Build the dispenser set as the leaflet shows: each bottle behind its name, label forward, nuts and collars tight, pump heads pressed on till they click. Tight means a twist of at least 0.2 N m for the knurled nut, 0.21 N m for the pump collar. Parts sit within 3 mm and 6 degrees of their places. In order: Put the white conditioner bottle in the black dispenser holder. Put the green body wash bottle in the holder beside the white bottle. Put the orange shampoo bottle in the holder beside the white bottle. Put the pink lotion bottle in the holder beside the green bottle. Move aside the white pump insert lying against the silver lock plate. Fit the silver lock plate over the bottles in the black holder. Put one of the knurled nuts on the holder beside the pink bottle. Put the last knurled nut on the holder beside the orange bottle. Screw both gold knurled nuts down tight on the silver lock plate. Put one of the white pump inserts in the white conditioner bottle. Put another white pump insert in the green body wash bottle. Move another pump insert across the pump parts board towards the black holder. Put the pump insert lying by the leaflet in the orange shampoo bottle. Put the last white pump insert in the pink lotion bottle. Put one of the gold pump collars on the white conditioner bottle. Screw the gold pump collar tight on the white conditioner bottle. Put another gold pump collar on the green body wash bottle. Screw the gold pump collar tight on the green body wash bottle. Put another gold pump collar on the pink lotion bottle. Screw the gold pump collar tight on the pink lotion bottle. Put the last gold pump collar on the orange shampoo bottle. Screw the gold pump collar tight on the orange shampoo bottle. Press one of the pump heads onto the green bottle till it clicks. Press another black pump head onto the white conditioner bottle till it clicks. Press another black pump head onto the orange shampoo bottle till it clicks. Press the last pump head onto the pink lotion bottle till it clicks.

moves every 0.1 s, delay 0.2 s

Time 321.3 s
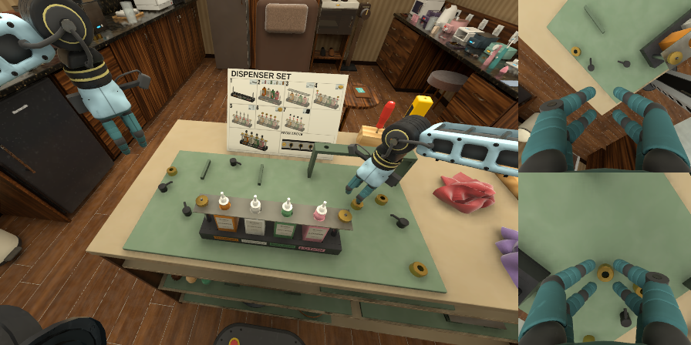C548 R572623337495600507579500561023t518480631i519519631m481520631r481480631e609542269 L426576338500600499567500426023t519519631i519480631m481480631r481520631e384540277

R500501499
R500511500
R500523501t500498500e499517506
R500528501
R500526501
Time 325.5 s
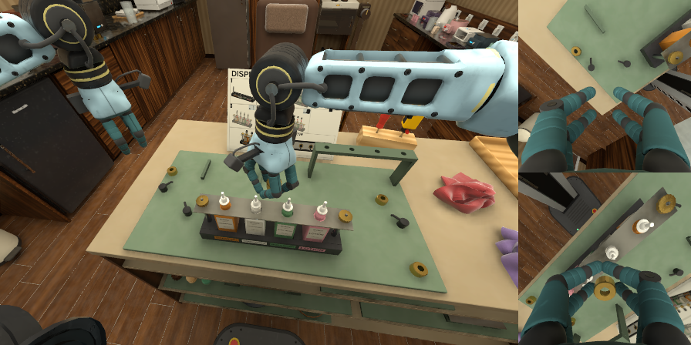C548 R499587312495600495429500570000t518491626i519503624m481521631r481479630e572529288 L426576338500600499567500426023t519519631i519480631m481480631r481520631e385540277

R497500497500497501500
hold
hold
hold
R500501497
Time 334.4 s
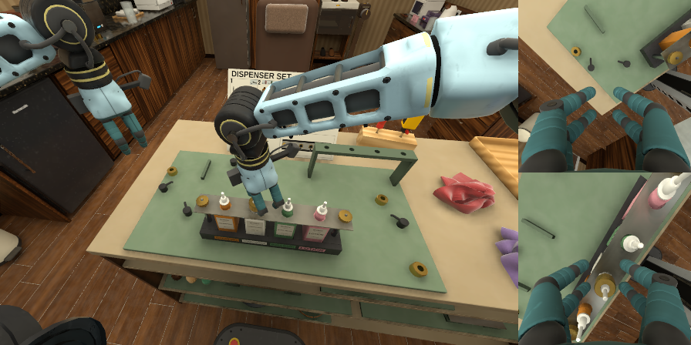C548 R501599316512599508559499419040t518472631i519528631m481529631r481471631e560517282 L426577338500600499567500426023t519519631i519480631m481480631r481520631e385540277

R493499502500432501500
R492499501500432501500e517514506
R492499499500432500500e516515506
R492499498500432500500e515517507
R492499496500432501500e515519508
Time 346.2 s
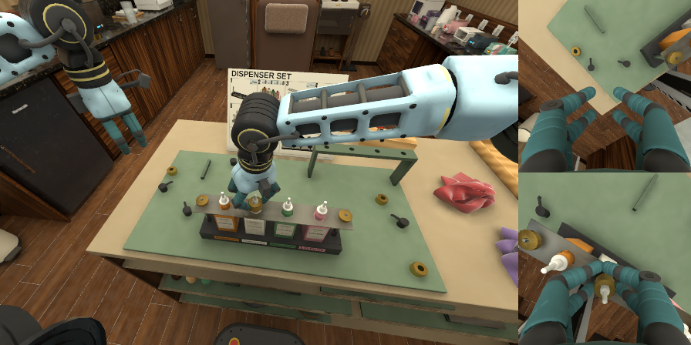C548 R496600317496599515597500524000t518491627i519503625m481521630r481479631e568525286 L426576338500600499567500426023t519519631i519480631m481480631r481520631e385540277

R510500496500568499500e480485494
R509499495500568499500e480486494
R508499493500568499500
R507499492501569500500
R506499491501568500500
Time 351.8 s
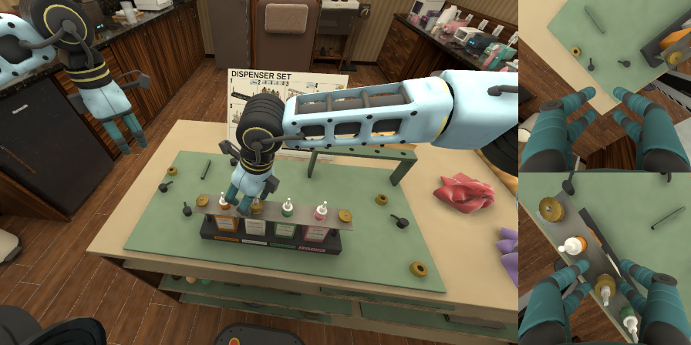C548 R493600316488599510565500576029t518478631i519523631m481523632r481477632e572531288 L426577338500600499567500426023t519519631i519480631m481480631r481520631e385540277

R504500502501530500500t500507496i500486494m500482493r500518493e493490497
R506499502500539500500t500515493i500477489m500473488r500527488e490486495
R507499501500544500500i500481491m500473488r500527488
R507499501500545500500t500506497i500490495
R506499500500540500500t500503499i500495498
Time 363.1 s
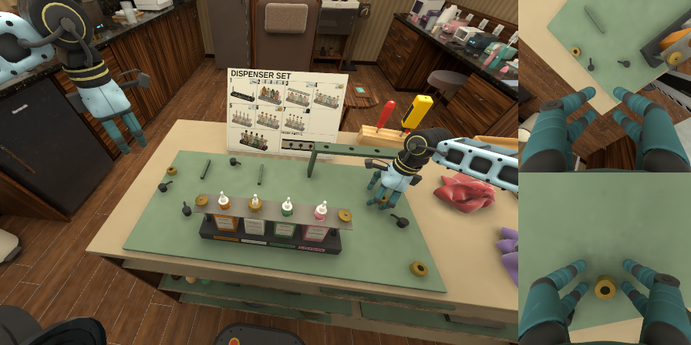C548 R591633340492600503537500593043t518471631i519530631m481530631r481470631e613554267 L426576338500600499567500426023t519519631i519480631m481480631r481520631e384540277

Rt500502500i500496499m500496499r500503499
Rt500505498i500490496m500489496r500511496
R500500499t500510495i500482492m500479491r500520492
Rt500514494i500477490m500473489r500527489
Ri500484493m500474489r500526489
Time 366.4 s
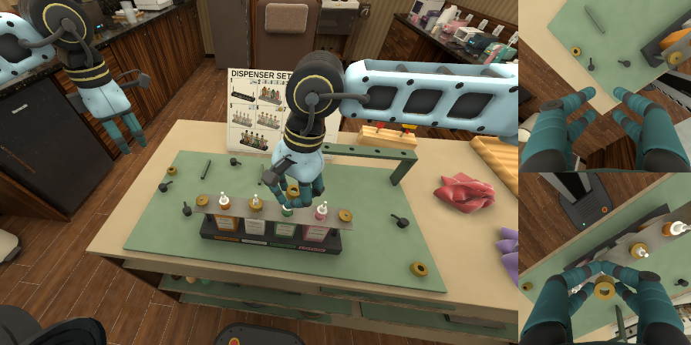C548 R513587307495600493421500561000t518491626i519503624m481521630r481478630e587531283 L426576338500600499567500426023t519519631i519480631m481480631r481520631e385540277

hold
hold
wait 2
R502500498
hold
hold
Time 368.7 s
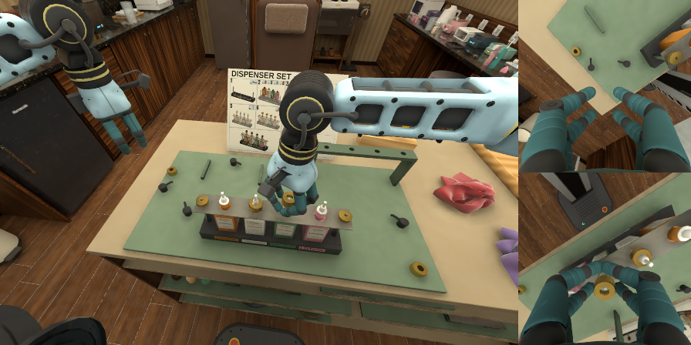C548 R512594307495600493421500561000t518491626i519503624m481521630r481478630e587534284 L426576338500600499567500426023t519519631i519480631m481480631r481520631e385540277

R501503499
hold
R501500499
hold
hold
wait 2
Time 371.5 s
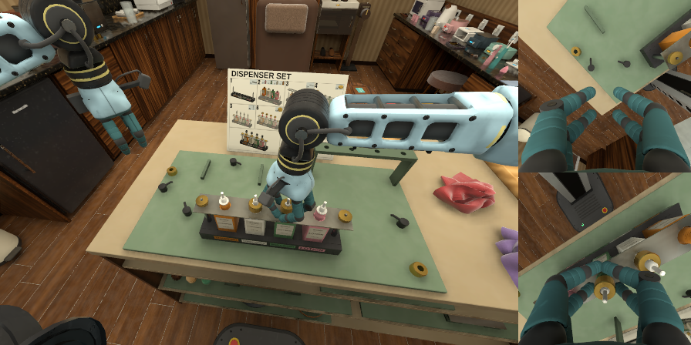C548 R512599307494600493421500561000t518491626i519503624m481521630r481479630e587536285 L426576338500600499567500426023t519519631i519480631m481480631r481520631e385540277

R501497502496514504500
R499498503498528503500e505497496
R498499504500546501500
R497499506500559501500
R498499507500567500500e501483493
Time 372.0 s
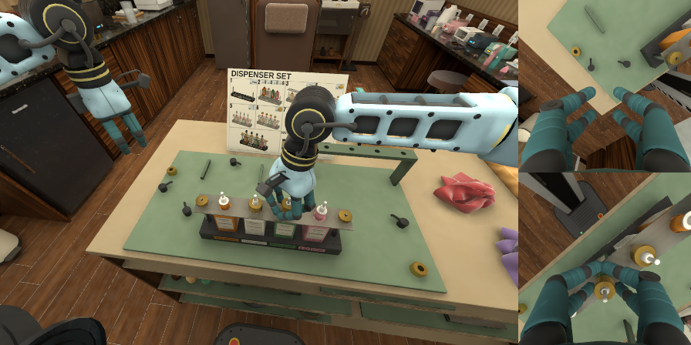C548 R512598308488599491441500581000t518491626i519503624m481521630r481479630e589536284 L426576338500600499567500426023t519519631i519480631m481480631r481520631e384540277

R499499508500571500500e499480493
R502499508501572500500e496477492
R503499508501572500500e494479493
R505499507501571500500e491478493
R507499506501571500500e488478494
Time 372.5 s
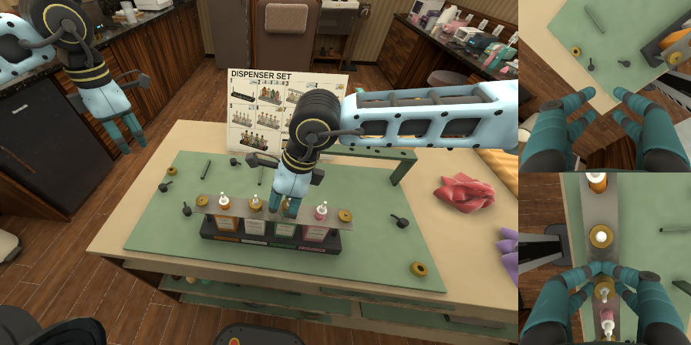C548 R511599313486599506538500593000t518491626i519503624m481521630r481479630e588528281 L426576338500600499567500426023t519519631i519480631m481480631r481520631e384540277

R509499505500572500500e485478494
R510499503500572500500e483479494
R510499501500572500500e481480494
R510499499501572499500e479481495
R510499497501572499500e478482495
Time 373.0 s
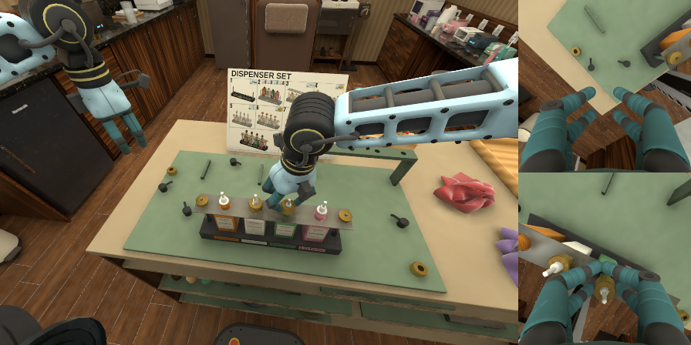C548 R515598315498599514599500513000t518491626i519503624m481521630r481479630e582519278 L426576338500600499567500426023t519519631i519480631m481480631r481520631e385540277

R510499495501572499500e478483495
R508499493500572500500e479485495
R507499491500571500500
R505499490500571500500
R503499489500572500500
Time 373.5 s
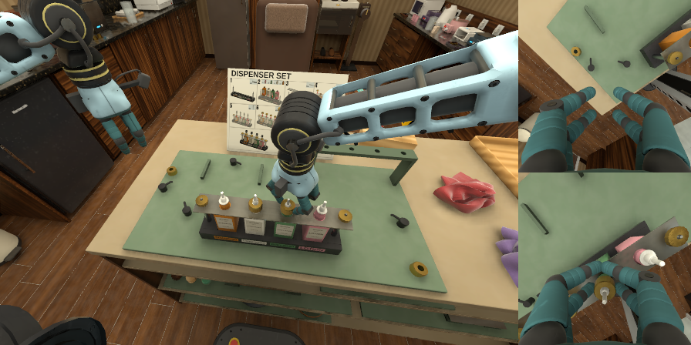C548 R519599314512599509560500420000t518491626i519503624m481521631r481479630e573512276 L426576338500600499567500426023t519519631i519480631m481480631r481520631e384540277

R501499489500572500500
R499499489500572500500e482490495
R497499490499571500500e482490494
R495499491499572500500e484491493
R493499492500572500500
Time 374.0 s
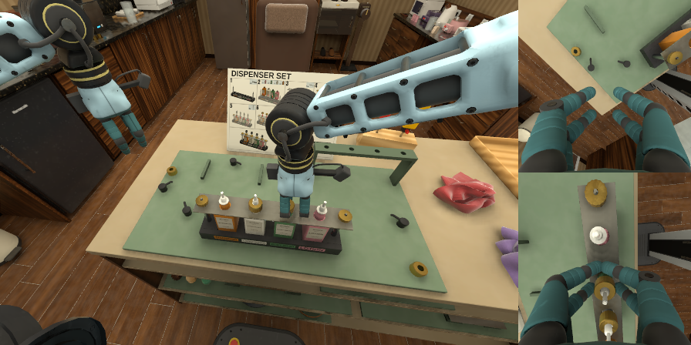C548 R519599309514599494460500408000t518491626i519503624m481521631r481479630e566507273 L426576338500600499567500426023t519519631i519480631m481480631r481520631e384540277

R492499494500572500500e495496496
R491499496500572500500e497496496
R491499498500570501500
R492499500500561501500
R493499501500549501500
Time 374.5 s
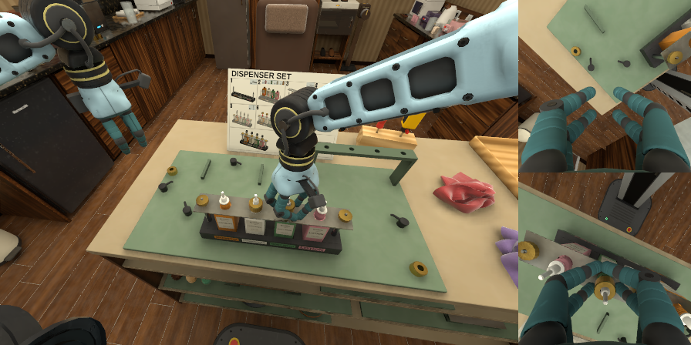C548 R516599307502599485400500490000t518491626i519503624m481521631r481479630e563504271 L426576338500600499567500426023t519519631i519480631m481480631r481520631e385540277

R496499500500530501500
R498499500500515501500
hold
hold
hold
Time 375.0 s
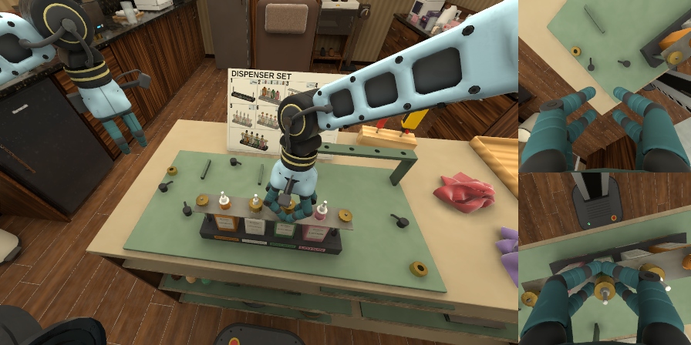C548 R514599307494599486406500535000t518491626i519503624m481521631r481479630e561502268 L426576338500600499567500426023t519519631i519480631m481480631r481520631e385540277

hold
R500498500500498500500t500502499i500497498m500477490r500523490
R500498500500496500500t500495502i500507503m500487496r500513496
R502498499500485500500t500485504i500520506m500501500r500499500
R504498499500472500500t500482504i500524506m500507500r500493500
R506499499500455500500i500519504m500508500r500493500
R508499499500443500500m500507500r500494500
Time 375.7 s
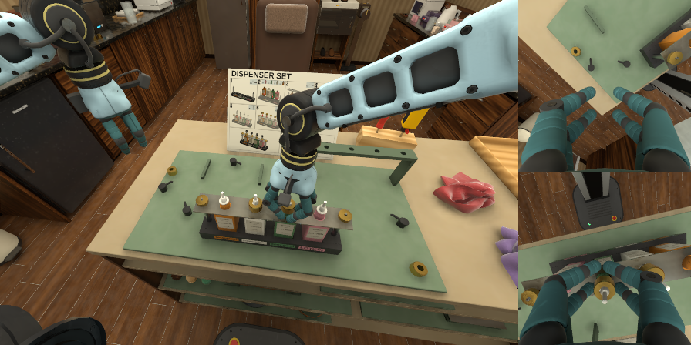C548 R514599307496599485403500526016t518481629i519514628m481522631r481477631e562503269 L426576338500600499567500426023t519519631i519480631m481480631r481520631e385540277

R510500500500435501500m500503500r500498500
R510500502500433501500
R509500504500432500500
R507500505501432500500
R505499507501431500500
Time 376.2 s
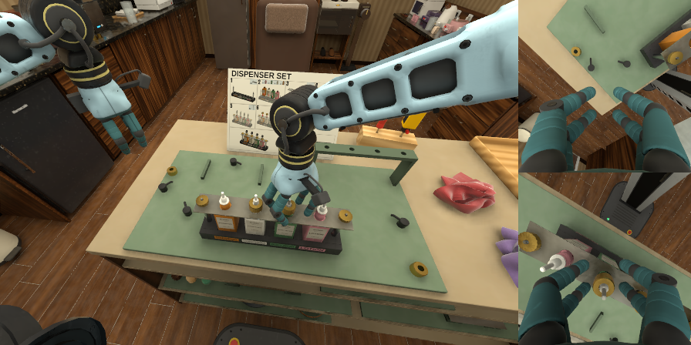C548 R518599308510599488424499435040t518472631i519528631m481529631r481471631e567508274 L426576338500600499567500426023t519519631i519480631m481480631r481520631e385540277

R504499507500431500500
R502499508500432500500e510509506
R501500508500432500500e511509505
R499500508500432500500e513509505
R497499507501432500500e516511505
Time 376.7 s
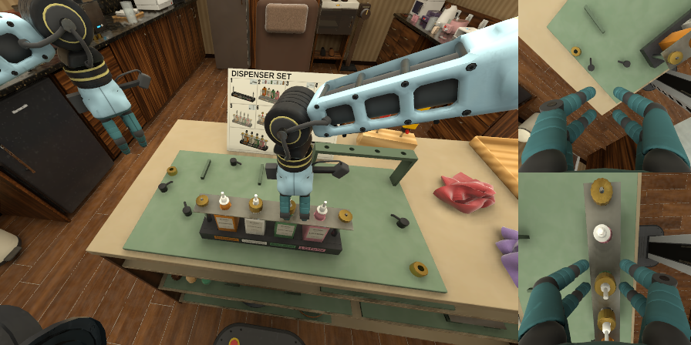C548 R519598311515599500505499400040t518472631i519528631m481529631r481471631e572512276 L426576338500600499567500426023t519519631i519480631m481480631r481520631e385540277

R495500506501432500500e517512505
R494500505500432501500e518514504
R493500503500431501500
R492499502500431501500
R492499500501431500500
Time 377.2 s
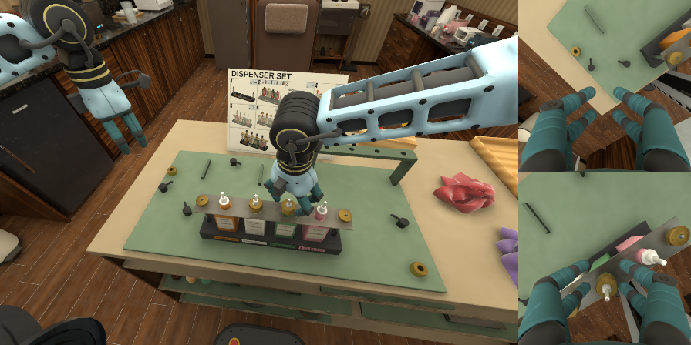C548 R517599315508599513587499451040t518472631i519528631m481529631r481471631e579517278 L426576338500600499567500426023t519519631i519480631m481480631r481520631e385540277

R492500498500432500500e517518505
R492500496500432500500e515519505
R492500495500432501500e514520505
R494500493500432501500e513521505
R495499492500432501500e511521506
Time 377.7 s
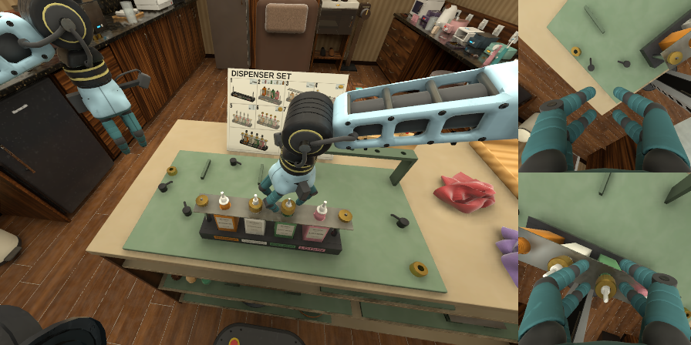C548 R513598315493599513587499548040t518472631i519528631m481529631r481471631e586525280 L426576338500600499567500426023t519519631i519480631m481480631r481520631e385540277

R497499491500431501500e508521506
R499500490500431501500e505521507
R500500489500431501500e503520507
R502500489500431500500e500518507
R504500490500431500500e498516507
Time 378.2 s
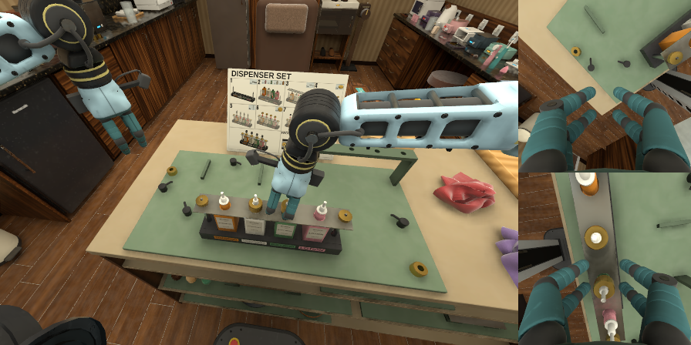C548 R511598311485599501505500600040t518472631i519528631m481529631r481471631e589533283 L426576338500600499567500426023t519519631i519480631m481480631r481520631e384540277

R505500491500433500500e495514507
R506500493500442500500e495511506
R505499495500454500500
R504499496500471500500
hold
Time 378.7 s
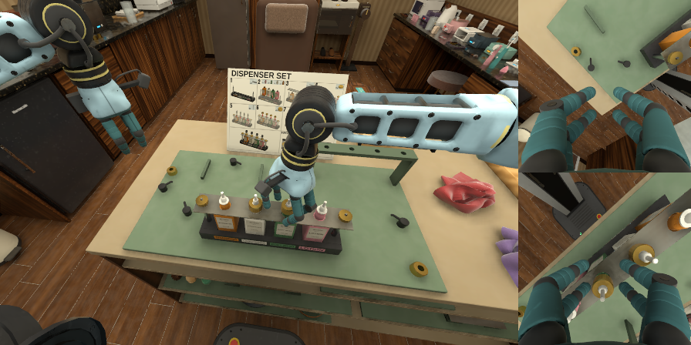C548 R512598307491599488418500557040t518472631i519528631m481529631r481471631e588538285 L426576338500600499567500426023t519519631i519480631m481480631r481520631e385540277

R502500498500495500500
hold
R501500499
hold
R501500499500501500500t500511500i500488500m500489500r500511500
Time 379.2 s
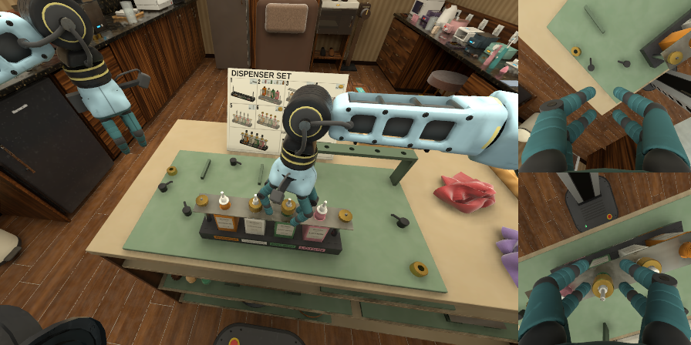C548 R513598307493599487411500546040t518472631i519528631m481529631r481471631e588539286 L426576338500600499567500426023t519519631i519480631m481480631r481520631e385540277

R502500498499502500500
R502501499499508500500t500510500m500489500r500511500
R500501500499520500500t500502499i500495498m500495498r500506498
R498500502500536500500t500506497i500489495m500485495r500515495
R496500504500551500500t500511494i500480490m500476489r500524489e505491495
R496500506500561500500t500512495i500481491m500474489r500526489e506487493
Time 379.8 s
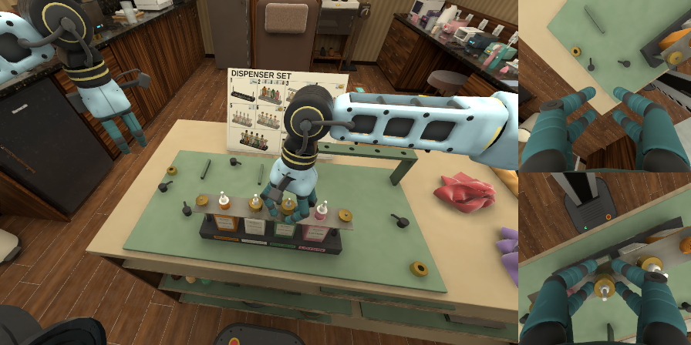C548 R513599307491599487419500558017t518483630i519516630m481522631r481478631e589539285 L426576338500600499567500426023t519519631i519480631m481480631r481520631e385540277

R497500507500566500500t500507497i500489494m500475489e503484493
R499500507501568500500i500494497r500525489
R500500508501569500500
R502500508501569500500
R504499508500569501500e494480494
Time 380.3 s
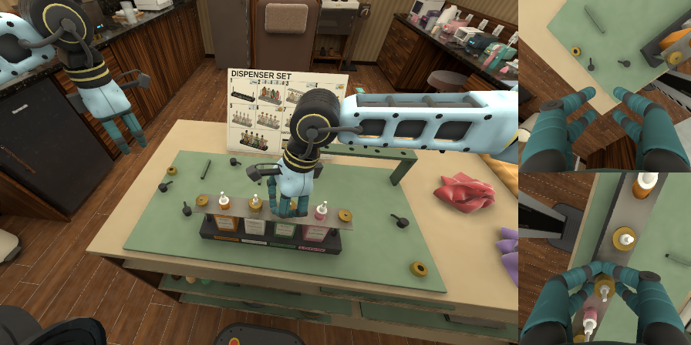C548 R511599311485599499496500600000t518491626i519503624m481521631r481479631e590533282 L426576338500600499567500426023t519519631i519480631m481480631r481520631e385540277

R506499506500569501500
R507500506501569500500
R508500504501569500500
R510500502500569500500e484480496
R510500500500569500500e482480495
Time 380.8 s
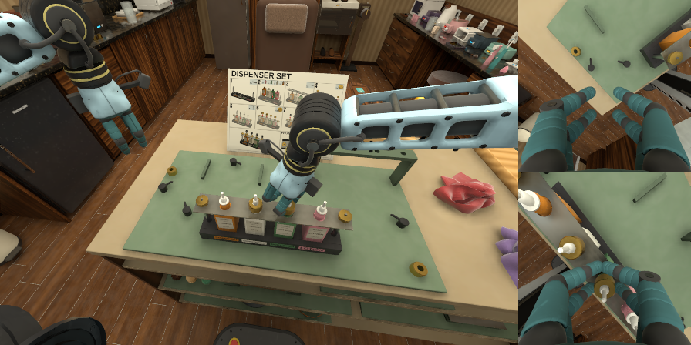C548 R513599315491599513583500556000t518491626i519503624m481521631r481479631e586524280 L426576338500600499567500426023t519519631i519480631m481480631r481520631e384540277

R510500499500569500500e480481496
R510500497501569499500
R509500495501569499500
R508499494500569499500
R507499492500569500500e481488497
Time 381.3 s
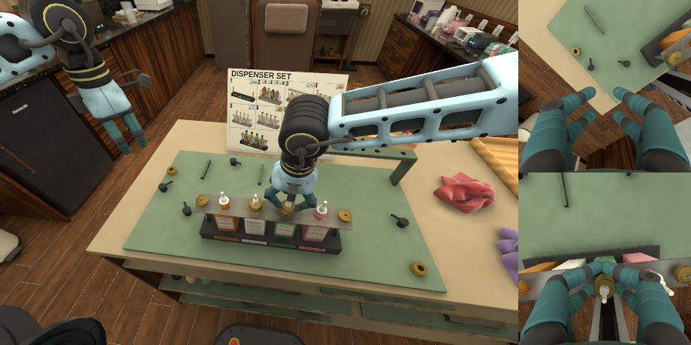C548 R517599315506599514591500459000t518491626i519503624m481521631r481479631e579516278 L426576338500600499567500426023t519519631i519480631m481480631r481520631e385540277

R506500491500568500500e481488496
R504500490500568500500
R502500490500569499500
R500500490500569499500
R498499490500569499500
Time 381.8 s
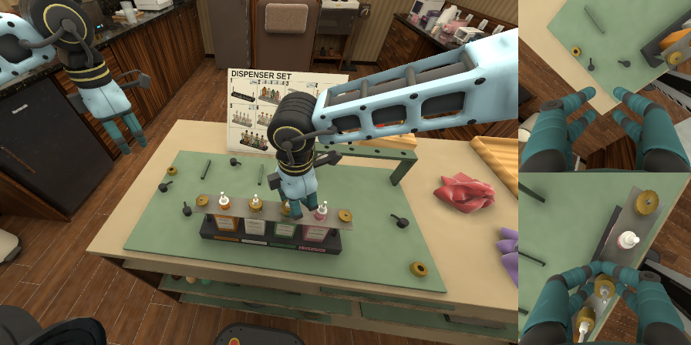C548 R520599311515599502513500401000t518491626i519503624m481521631r481479631e571512277 L426576338500600499567500426023t519519631i519480631m481480631r481520631e385540277

R497500491500568500500
R496500491500568500500
R494500493500569500500e489490492
R493500494500569500500
R492500496500569500500
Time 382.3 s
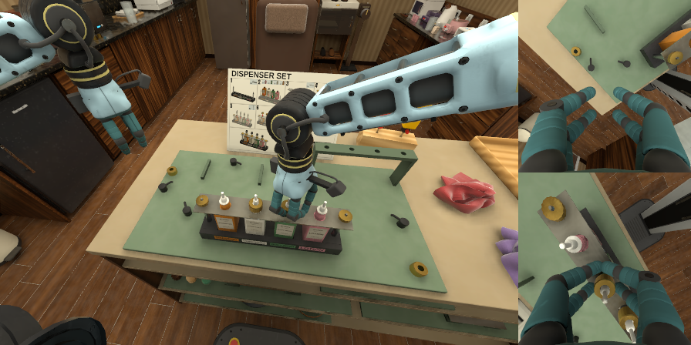C548 R518600307510599488423500437000t518491626i519503624m481521631r481479631e567508274 L426576338500600499567500426023t519519631i519480631m481480631r481520631e385540277

R492500498500563500500
R494499499500553500500
R496499500500538500500
R498499500500521500500
hold
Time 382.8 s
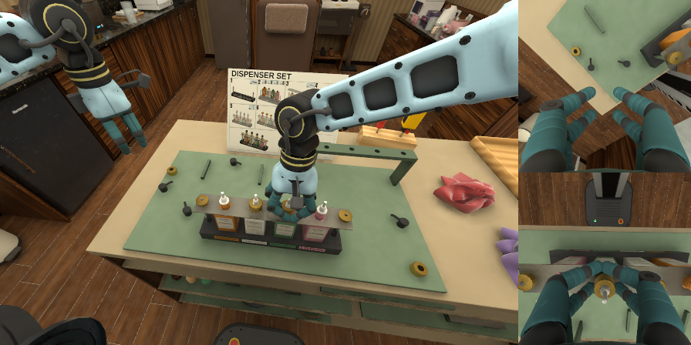C548 R514600307497599485403500523000t518491626i519503624m481521631r481479631e563503270 L426576338500600499567500426023t519519631i519480631m481480631r481520631e385540277

hold
hold
hold
R501499498501499501500t500502500i500497499m500478491r500522491
R502499498501496501500t500493502i500508503m500489496r500511496
R503499497501486501500t500484504i500521506m500503500r500498500
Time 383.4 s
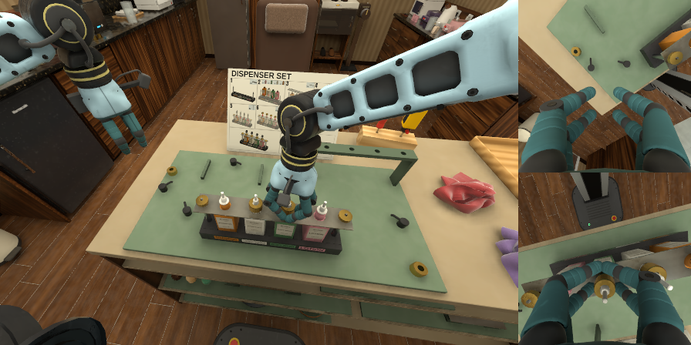C548 R514599307495599485406500535000t518491627i519503625m481521631r481479631e562503269 L426576338500600499567500426023t519519631i519480631m481480631r481520631e385540277

R505499497500473500500t500482504i500524506m500507501r500493501
R507500498500456500500m500508501r500492501
R509500499500443500500m500506500
R509500501500435500500m500503500r500497500
R509500503500433500500
